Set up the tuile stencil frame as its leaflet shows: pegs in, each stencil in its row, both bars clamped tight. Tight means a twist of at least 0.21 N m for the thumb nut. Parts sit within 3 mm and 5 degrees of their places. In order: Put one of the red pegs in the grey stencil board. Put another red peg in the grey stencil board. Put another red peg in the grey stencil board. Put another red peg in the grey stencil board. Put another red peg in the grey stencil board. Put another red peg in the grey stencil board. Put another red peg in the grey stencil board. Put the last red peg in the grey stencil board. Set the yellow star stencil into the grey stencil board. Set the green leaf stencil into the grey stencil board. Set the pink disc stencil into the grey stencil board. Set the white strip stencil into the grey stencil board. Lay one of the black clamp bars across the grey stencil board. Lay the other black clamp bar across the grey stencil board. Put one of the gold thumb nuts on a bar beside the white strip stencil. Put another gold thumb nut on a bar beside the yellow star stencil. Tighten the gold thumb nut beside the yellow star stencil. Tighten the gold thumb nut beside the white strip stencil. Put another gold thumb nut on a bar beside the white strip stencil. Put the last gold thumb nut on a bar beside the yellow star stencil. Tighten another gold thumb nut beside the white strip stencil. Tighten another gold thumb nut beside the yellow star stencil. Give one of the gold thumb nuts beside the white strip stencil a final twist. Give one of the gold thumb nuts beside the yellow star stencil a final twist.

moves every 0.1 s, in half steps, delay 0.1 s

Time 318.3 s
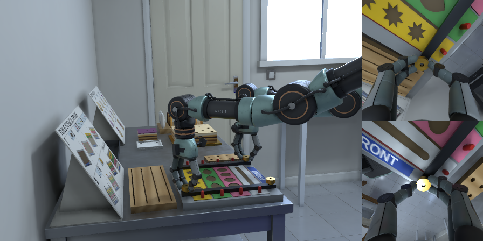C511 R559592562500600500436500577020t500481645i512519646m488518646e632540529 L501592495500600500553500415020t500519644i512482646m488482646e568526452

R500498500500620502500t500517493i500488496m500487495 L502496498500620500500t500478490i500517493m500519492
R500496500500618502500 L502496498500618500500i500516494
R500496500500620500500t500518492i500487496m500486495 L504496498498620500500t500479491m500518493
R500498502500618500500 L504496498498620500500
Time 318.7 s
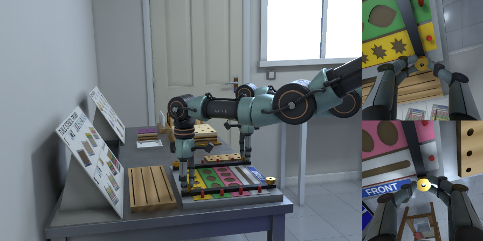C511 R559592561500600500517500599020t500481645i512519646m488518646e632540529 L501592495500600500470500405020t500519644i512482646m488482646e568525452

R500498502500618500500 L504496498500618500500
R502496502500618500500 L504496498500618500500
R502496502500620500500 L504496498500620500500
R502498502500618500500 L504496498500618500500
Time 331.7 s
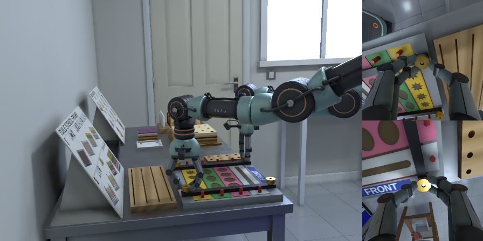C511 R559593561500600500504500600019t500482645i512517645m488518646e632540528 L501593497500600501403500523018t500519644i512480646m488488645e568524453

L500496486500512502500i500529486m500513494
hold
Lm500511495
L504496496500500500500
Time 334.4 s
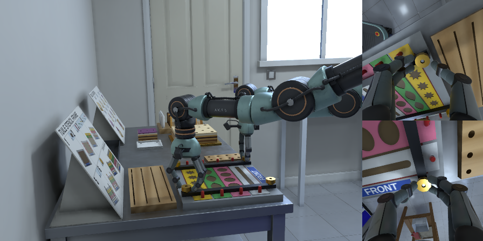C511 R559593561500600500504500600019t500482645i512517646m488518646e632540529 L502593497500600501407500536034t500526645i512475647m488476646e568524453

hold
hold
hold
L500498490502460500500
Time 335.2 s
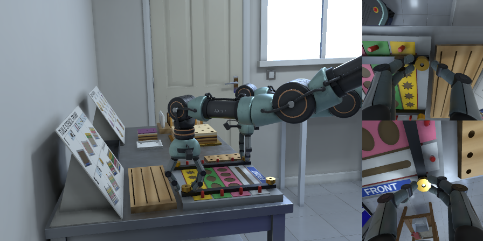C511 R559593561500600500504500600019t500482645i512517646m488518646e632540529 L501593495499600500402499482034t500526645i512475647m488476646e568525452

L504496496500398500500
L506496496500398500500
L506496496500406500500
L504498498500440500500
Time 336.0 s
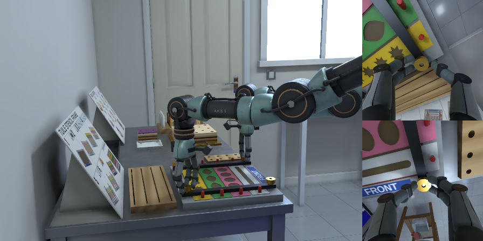C511 R559593561500600500504500600019t500482645i512517646m488518646e632540528 L501593495500600500453500412034t500526645i512475647m488476646e568525452

L506496498t500495498i500504499m500503499
Lt500498500i500502500m500502500
Lt500494499i500504499m500504500
Lt500502501i500499501m500499501
Lt500501501i500500501m500499501
Li500503501m500503501
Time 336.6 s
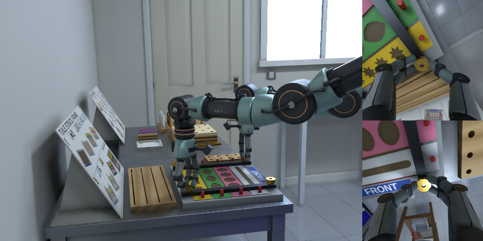C511 R559593561500600500504500600019t500482645i512517646m488518646e632540529 L501592495500600500453500412027t500522645i512478646m488478646e568525452

Li500505500m500505500
Li500506500m500506500
Lt500494498i500505498m500505498
Lt500481493i500513495m500514495
Lt500471486i500522490m500523490
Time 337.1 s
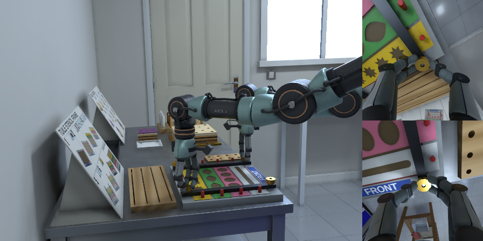C511 R559593561500600500504500600019t500482645i512517646m488518646e632540528 L501592495500600500453500412022t500521645i512483646m488481647e568525452

Lt500469483i500524489m500526488
Lt500469484i500524489m500527488
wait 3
L502496498500524500500
L502496498500546500500
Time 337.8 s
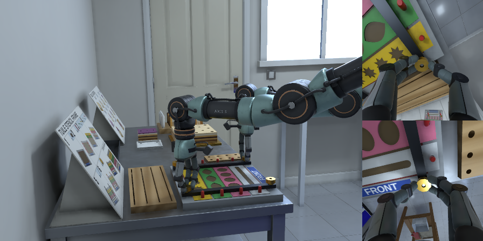C511 R559593561500600500504500600019t500482645i512517646m488518646e632540528 L501593495500600500452500412020t500519644i512484646m488481646e568525452

L502496498500538500500
hold
hold
hold
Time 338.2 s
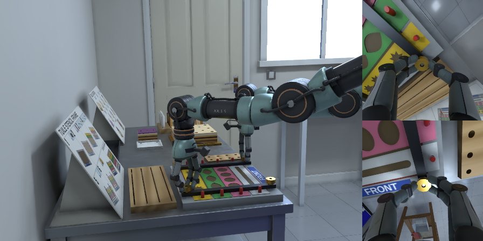C511 R559593561500600500504500600019t500482645i512517646m488518646e632540528 L501593495500600500435500424019t500519644i512483646m488483646e568525452

L504496496500526502500
L504496496500546502500
L504496496500538500500i500526488m500524488
hold
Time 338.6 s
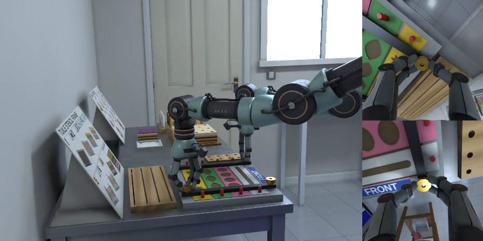C511 R559593561500600500504500600019t500482645i512517646m488518646e632540528 L501593495499600500422500437019t500519644i512482646m488484646e568525452

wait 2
R504496500t500516494i500488496m500487496 Lt500484494i500514495m500512496
Rt500501500i500499500m500499500 Lt500501500i500501500m500501500
Rt500499500i500501500m500501500 Lt500501500i500499500m500499500
Rt500498500i500503500m500503500 Lt500503500i500498500m500498500
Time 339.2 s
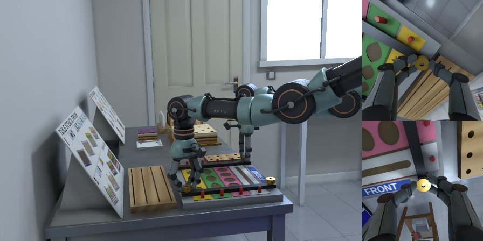C511 R559593561500600500504500600021t500480645i512518646m488519646e632540528 L501592495500600500420500439022t500521645i512480647m488483647e568525452

Rt500497500i500504500m500503500 Lt500503500i500497500m500497500
Rt500496500i500505500m500505500 Lt500505500i500495500m500494500
Rt500495500i500505500 Lm500493499
Rt500497500 Lt500502500m500494499
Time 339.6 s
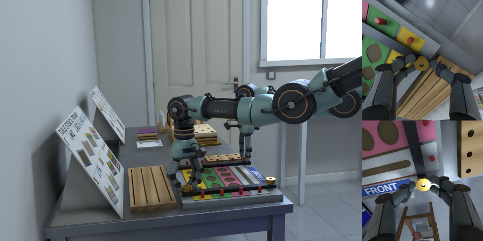C511 R559593561500600500504500600030t500476645i512523646m488523646e632540529 L501592495500600500420500440031t500525645i512476647m488478647e568525452

Lm500497500
Lt500500501m500500501
R502488500 L506486498
R502470500t500499500 L506468498m500501500
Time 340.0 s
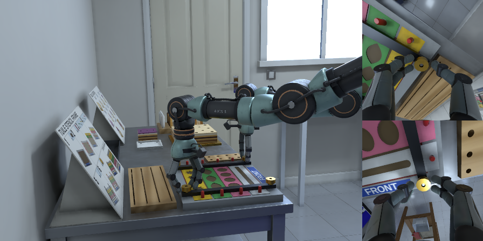C511 R559592561500600500504500600034t500474645i512525646m488525646e632540529 L501592495500600500420500440035t500526645i512475647m488474647e568525452

R502454500500490500500 L506452498500490500500
R502446502500472500500 L508444500500472500500
R500454506500450500500 L514454498500448500500
R500478510500428500500 L518478499500428500500
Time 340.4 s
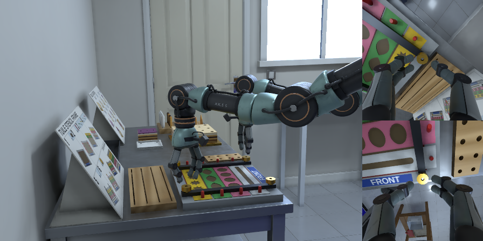C511 R559583562500600500491500600035t500473645i512526646m488525646e631539529 L502583495500600500429500430035t500526646i512474647m488475647e569527451

R498492512502414500500 L520494497500414500500
R498498512502406500500 L522498499500404500500
R498498512500404500500 L522498497500402500500
R500498512500404500500 L522496497500402500500
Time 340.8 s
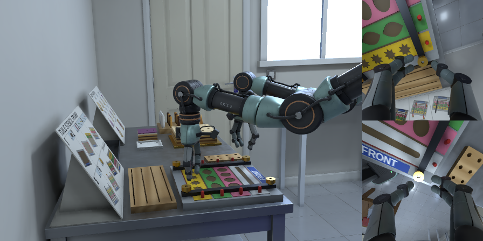C511 R558582564500600500435500576035t500473645i512526646m488525646e630537531 L505582495500600500483500401035t500526646i512474647m488475647e572531451

R498496514500402500500 L522498497500402500500
R498498512500404500500 L522498499500404500500
R498498512500406502500 L522498499500404500500
R498498512502404502500 L522498499500402500500
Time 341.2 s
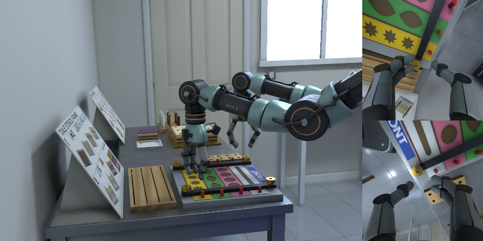C511 R557582567500600500401500517035t500473645i512526646m488525646e629535533 L510582494500600500550500414035t500526646i512474647m488475647e575535451

R498498514502402500500 L522498497500402500500
R498498512502404500500 L520498497500402500500
R498498512500406500500 L520498497500404500500
R498498512500404500500 L520498499500404500500
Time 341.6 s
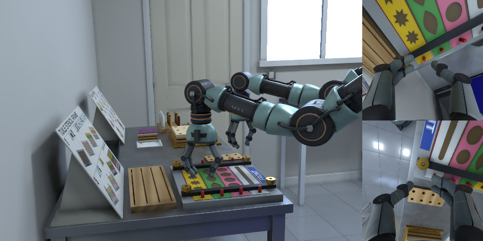C511 R556582570499600500413500450035t500473645i512526646m488525646e628534536 L513582494500600500594500467035t500526646i512474647m488475647e579538450

R498496514500404500500 L522498499500404500500
R500498512502406500500 L522498499500404500500
R498496512502404500500 L520496499500404500500
R498498510500402500500 L522498497500402500500
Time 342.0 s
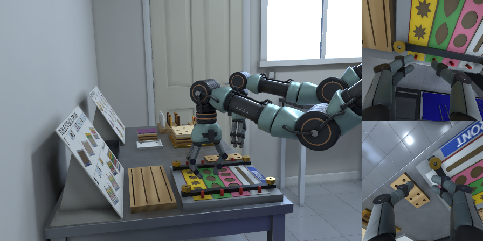C511 R555582573500600500465500406035t500473645i512526646m488525646e627532538 L517582494500600500594500535035t500526646i512474647m488475647e582541450

R498496512500404500500 L522498497500402502500
R500498512500406500500 L520498499500404502500
R498498512502406502500 L520498499500404500500
R498498512502410502500 L520498499500406500500
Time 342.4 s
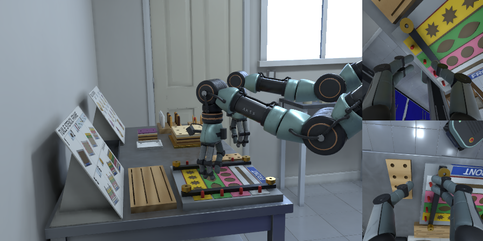C511 R554582576500600500534500406035t500473645i512526646m488525646e626529541 L521582494499600500548500588035t500526646i512474647m488475647e585543450

R500496510500422500500 L522498497500404500500
R500496506500442500500 L522498497500402500500
R502498502500466500500 L520498497500406500500
L520500497500408500500
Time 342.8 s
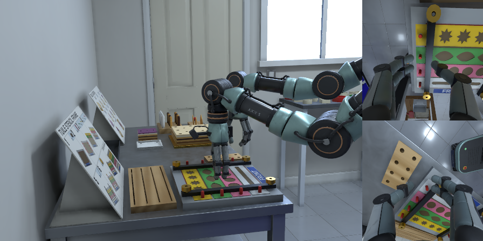C511 R553582578500600500574500433035t500473645i512526646m488525646e625526542 L525582493500600500481500598035t500526646i512474647m488475647e589545451

L516498499500420500500
L512498498500442500500
L508498498500466500500
hold
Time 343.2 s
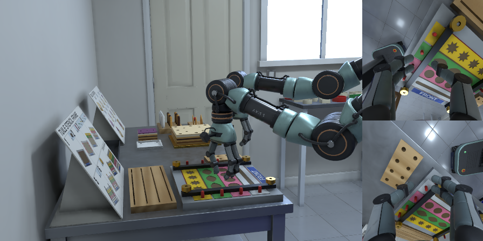C511 R553582578500600500576500435035t500473645i512526646m488525646e625526543 L528582493500600500436500577035t500526646i512474647m488475647e591547451

L502498498500496500500
L502498498
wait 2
L502498500
L500498500
R504498496 L500498500
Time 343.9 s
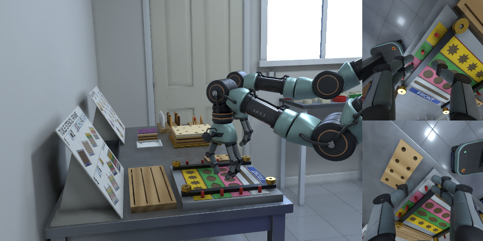C511 R553582578500600500576500435035t500473645i512526646m488525646e625526543 L528582493500600500433500575035t500526646i512474647m488475647e592547451

hold
hold
R502496498
hold
B500497503
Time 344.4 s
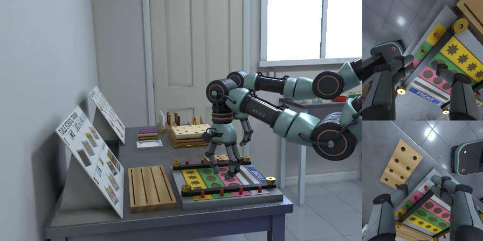C511 R553582578500600500576500435035t500473645i512526646m488525646e625527542 L528582493500600500433500575035t500526646i512474647m488475647e592547451

B501492508
B501485515
B502478521
B502472526
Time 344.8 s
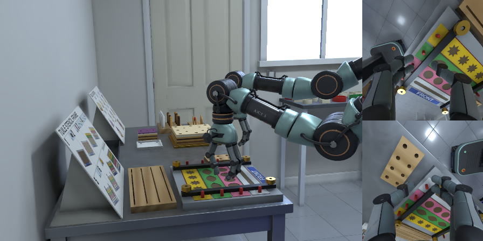C511 R551582577500600500578500438035t500473645i512526646m488525646e624526544 L529582492500600500431500573035t500526646i512474647m488475647e593547452

B503466532
B504461537
B505455543
B505450548
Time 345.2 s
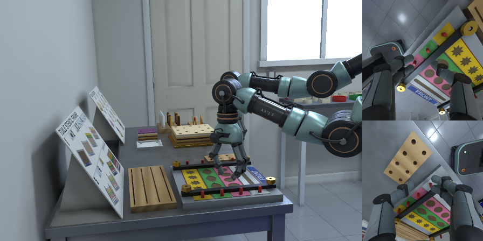C511 R546582579500600500584500445035t500473645i512526646m488525646e623526552 L532582492500600500425500566035t500526646i512474647m488475647e599547457

B506445553
B507440557
B507438559
B507434563
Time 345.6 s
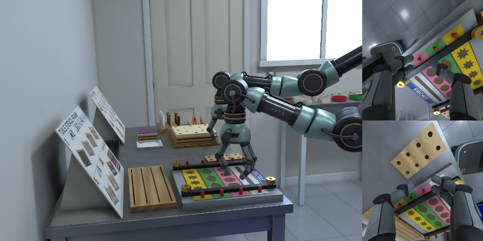C511 R538582579500600500591500459035t500473645i512526646m488525646e618526564 L538582491500600500415500553035t500526646i512474647m488475647e609547467

B508431566
B509429569
B510427571
B510425571
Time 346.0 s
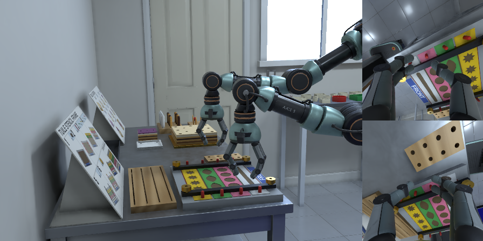C511 R528582578500600500598500478035t500473645i512526646m488525646e609526578 L545582492500600500407500536035t500526646i512474647m488475647e619547481

B510423573
B510423574
B510424574
B510424573
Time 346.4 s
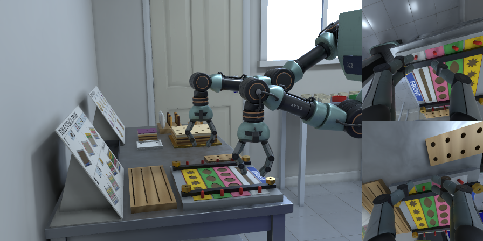C511 R517582575500600500600500499035t500473645i512526646m488525646e596526592 L551582494500600500401500515035t500526646i512474647m488475647e626547499

B509427570
B509428569
B509431566
B508435563
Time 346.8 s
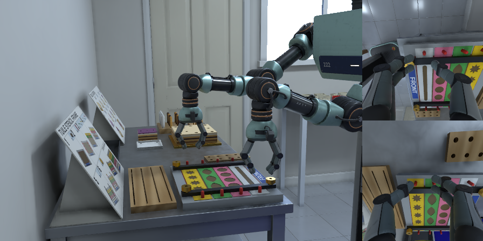C511 R507582569500600499598500519035t500473645i512526646m488525646e581526602 L557582497500600500400500495035t500526646i512474647m488475647e630547518

B508436562
B507441557
B506445552
B505450548
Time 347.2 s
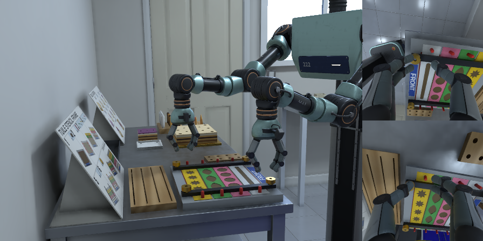C511 R500582563500600500593500536035t500473645i512526646m488525646e567526608 L562582501500600500403500477035t500526646i512474647m488475647e630547534

B505456543
B504459539
B503466533
B502472527
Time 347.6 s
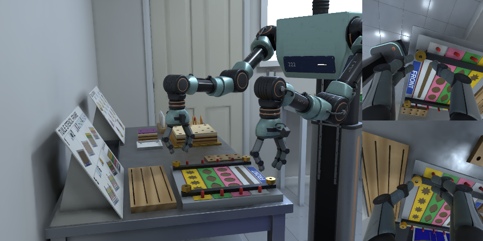C511 R496582558500600500588500547035t500473645i512526646m488525646e556526611 L565582504500600500406500466035t500526646i512474647m488475647e628547546

B502478522
B501484515
B501490509
hold
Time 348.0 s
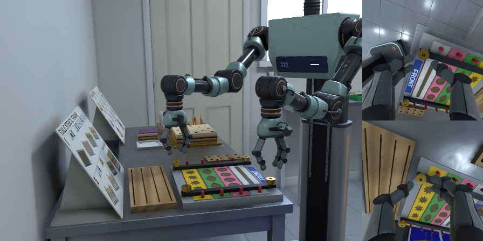C511 R494582555500600500585500552035t500473645i512526646m488525646e551526612 L566582505500600500408500460035t500526646i512474647m488475647e627547551

hold
hold
hold
hold
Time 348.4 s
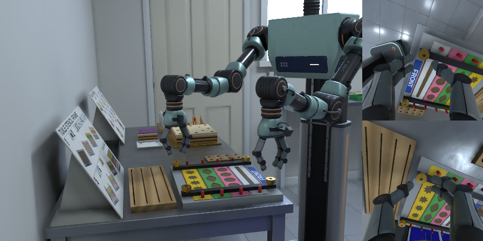C511 R494582555500600500585500552035t500473645i512526646m488525646e550526612 L566582505500600500408500460035t500526646i512474647m488475647e626547552

hold
R500518498t500501500 L498518496t500499500i500502500m500501500
R498538492500498500500t500505499i500497500m500497500 L498538492
R498546494t500502500i500498500m500499500 L500548492
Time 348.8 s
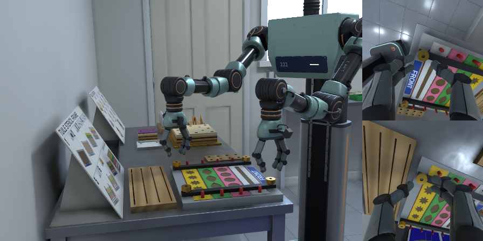C511 R494585555500600500585500552035t500474645i512526646m488525646e550526612 L566584504500600500408500460034t500526646i512475647m488475647e627547552

R500542498t500505498i500496499m500496499 L500546496m500501500
R504526502t500499500i500500501m500500501 L502528500
R504508504
Rm500501500
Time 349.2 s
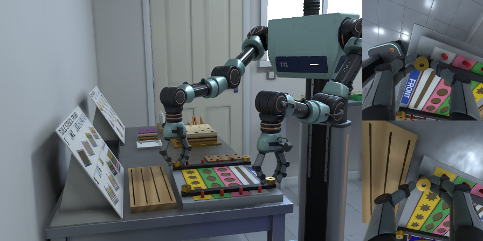C511 R493592553500600500585500553029t500477644i512523646m488523647e548522611 L566592503501600500408501460032t500525646i512476647m488476647e628548551

hold
Rt500503501i500495500m500495500 L500498502t500495500i500505500m500504500
R502496502500504500500i500494499 L500498502500502500500t500494500i500506500m500505500
R502496504500510500500t500504500i500494499 L500498502500510500500t500494500i500506500m500505500
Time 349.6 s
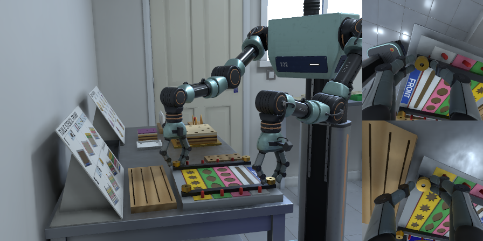C511 R493592553500600500585500553028t500477645i512522647m488522647e548522611 L566592504500600500408500460028t500523646i512478647m488478647e628548551

R504496504500528502500t500505500i500494500 L502498502500528500500t500494500i500501500m500505500
R504496504500550502500t500505500i500499500m500499499 L502498502500550502500t500498499i500502499m500501500
R504498504500578500500t500506498i500496499m500493498 L502498502500580502500t500487495i500512496m500509497
R504498504500600500500t500518492i500488495m500483494 L502498500500600500500t500478490i500520493m500515494
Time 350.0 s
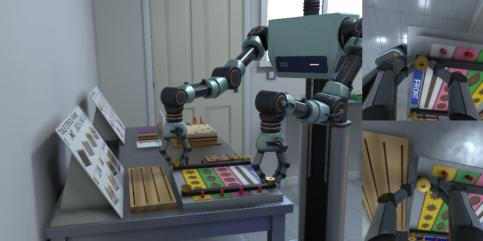C511 R493592554500600500596500528023t500480646i512519647m488521647e548523611 L565592504500600500401500486023t500520646i512479647m488481647e628548551

R504496502500610500500t500521490i500484493m500480493 L502498500500610500500m500515494
R504496502500614500500t500519491m500482493 L502498502500614500500m500515494
R504496502498612500500t500520491i500484494m500481493 L502498502500614500500t500477490i500519493m500517494
R502496502498614500500t500523489i500482493m500479492 L502498500500614500500t500475488i500521492m500519493
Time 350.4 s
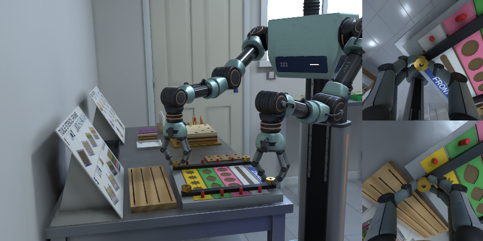C511 R493592554500600500588500453020t500482645i512517646m488519647e548523611 L566592504500600500420500560020t500518645i512481647m488482646e628548552

R502496502500616500500t500526487i500479492m500477491 L502498500500616502500t500480492i500517494m500514495
R502496502500614500500t500528485i500478490m500475489 L502498500500614502500t500478490i500519493m500516494
R502496502500616500500 L502498500500616500500t500476489i500521492m500518493
R502496502500614500500t500527486i500478491m500476490 L502498500500614500500t500474487i500522491m500519492
